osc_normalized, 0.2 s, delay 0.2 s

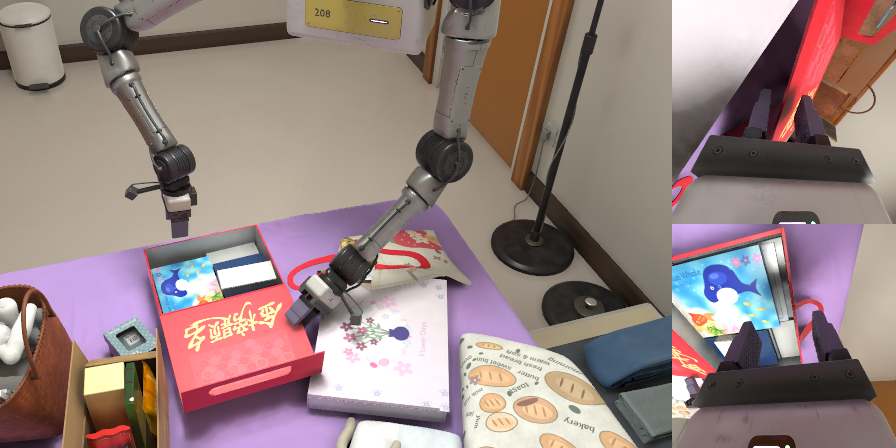R 294 -365 162, 5 -7 -100, -79 -62 0, 64. L 422 -11 73, 68 -51 -53, 50 -20 84, 31. Base. Camera 1431 353 1243, -74 -21 -64, -29 96 3

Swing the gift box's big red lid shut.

[0.000, 0.000, 0.000, 0.000, 0.000, 0.000, -0.36, 0.005, -0.010, 0.001, 0.000, 0.000, 0.000, 0.33, 0.000, 0.000, 0.000]
